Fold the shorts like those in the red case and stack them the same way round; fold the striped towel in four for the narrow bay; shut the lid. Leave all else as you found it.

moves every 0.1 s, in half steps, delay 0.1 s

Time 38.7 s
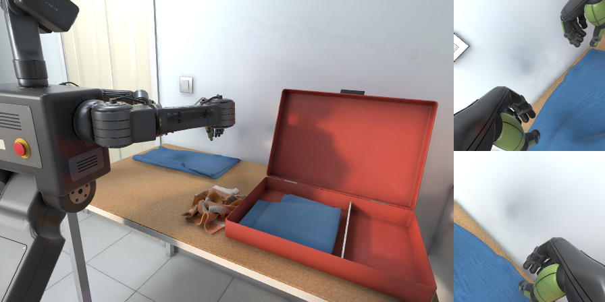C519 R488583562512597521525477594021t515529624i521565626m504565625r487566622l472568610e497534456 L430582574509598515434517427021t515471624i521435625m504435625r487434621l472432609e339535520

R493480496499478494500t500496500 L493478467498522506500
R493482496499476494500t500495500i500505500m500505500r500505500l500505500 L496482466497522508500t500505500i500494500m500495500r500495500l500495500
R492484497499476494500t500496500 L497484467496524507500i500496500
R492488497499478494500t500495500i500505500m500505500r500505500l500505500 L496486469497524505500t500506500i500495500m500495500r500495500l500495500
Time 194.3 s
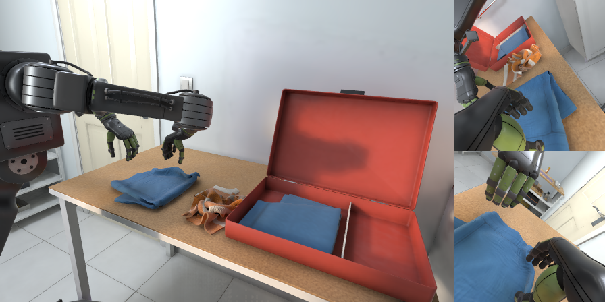C519 R453592502495600503416495554054t515513624i521582625m504582625r488583621l473584610e480527418 L406584483495600501405495531053t515487624i521419625m504419626r487419622l473416609e318543525

R527520489 L565532456500508500500
R524522489501500503500 L563534455500506500500e570512469
R524522489 L565534456500508500500
R524522489 L563534458501508498500
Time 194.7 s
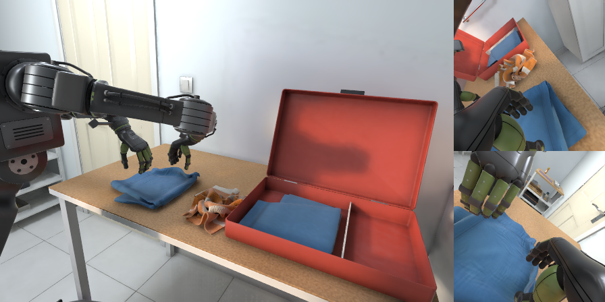C519 R459596499494600504416493554054t515513624i521582625m504582625r488583621l473584610e480529416 L420592474493600502407493537053t515487624i521419625m504419626r487419622l473416609e335547519

R524524489 L562536457501508498500
R521526490502500501500 L562536457502508501500
R520526491 L562538457502508501500
R520526491 L559538457500508500500
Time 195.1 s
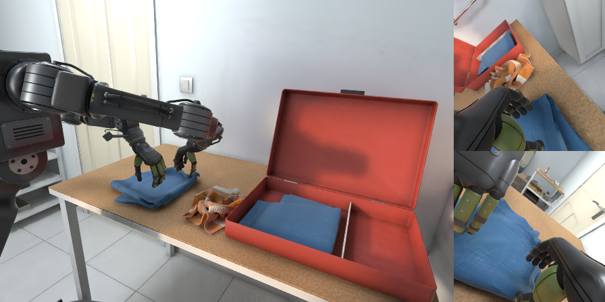C519 R464601497493600504416492554054t515513624i521582625m504582625r488583621l473584610e479532416 L433599466493600503410492542053t515487624i521419625m504419626r487419622l473416609e350549509

R516522494 L548532467500506500500
R508516495502500501500e497506508 L533520476501504498500
R501506498 L515510488
hold
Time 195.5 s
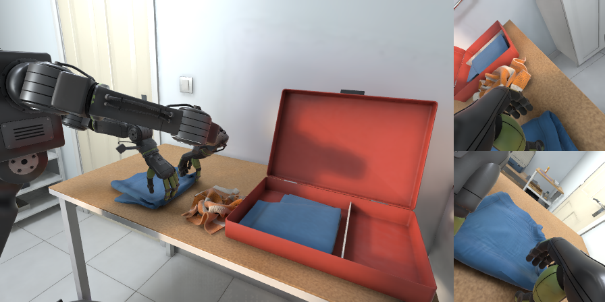C519 R469608496492600505416491553054t515513624i521582625m504582625r488583621l473584610e478535416 L446607457492600504412491547053t515487624i521419625m504419626r487419622l473416609e360551498

hold
hold
hold
hold
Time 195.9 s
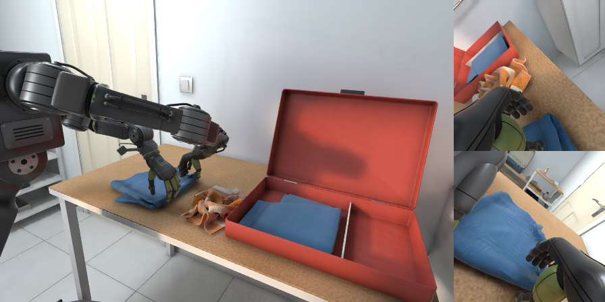C519 R469608496492600505416491553054t515513624i521582625m504582625r488583621l473584610e478535417 L447608457493600504412491547053t515487624i521419625m504419626r487419622l473416609e360551497

R497504498 L497502498
R497510498 L496508499
R494516498 L494516501
R493518500 L494520501
R491522499 L494522501
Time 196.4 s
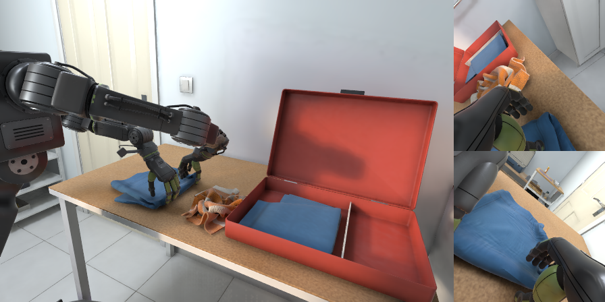C519 R468610496492600505416491554054t515513624i521582625m504582625r488583621l473584610e478536417 L446610457492600504412491547053t515487624i521419625m504419626r487419622l473416609e360552497

R491522499 L494522501
R494516498 L494518501
R496510499r500495500l500496500 L496512499t500498500m500501500r500505500l500505500
R493506500t500508500i500496500m500498500r500494500l500494500 L494506501t500493500i500503500m500502500r500506500l500507500
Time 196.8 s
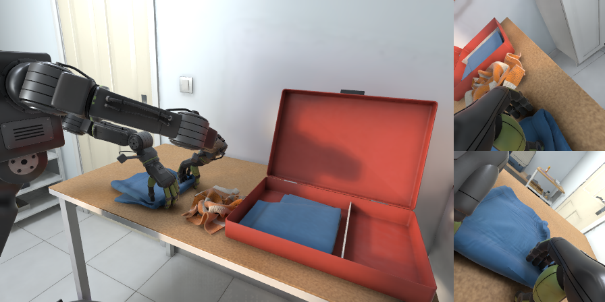C519 R468615496492600505416490553053t515513624i521581625m504581625r488582621l473584610e477539418 L446615457493600504412491547053t515487624i521419625m504419626r487419622l473416609e359555496

R492506502498500499500t501516499i500492500m500496500 L492504502t501487498i500506499m500504499
R492506502t502525495i500488498m500494499r500497500l500497500 L491504503t502478497i500511499m500506499
R492504502t502523494i500486498m500493499r500495500l500496500 L492504505t502476495i500512498m500507498r500503500l500502500
R493504500t502522493i499484497m500491499r500493500l500494500 L493504503t503475494i499512498m500508499r500504500l500504500
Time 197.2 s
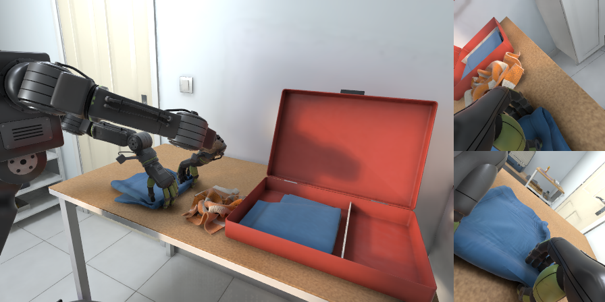C519 R466615497492600506416490554033t516528623i521575625m504576624r488576621l473578609e476539419 L445615458492600505412491547040t515480624i521426625m504423625r487424622l473423609e359555496

R493504500t501514496i499486498m500492500r500493500l500493500 L492504502t503476493i499512498m500509499r500506500l500506500
R494506498i500489498m500493500r500494500l500493500 L492502502t502482494i500510498m500508499r500506500l500506500
R493506500t500507498i500489498m500494499r500494500l500494500 L493500500t501487495i500509498m500507499r500507500l500506500
R493506500t500506499m500494499r500494500l500495500 L493500500t501490496m500505499r500506500l500506500
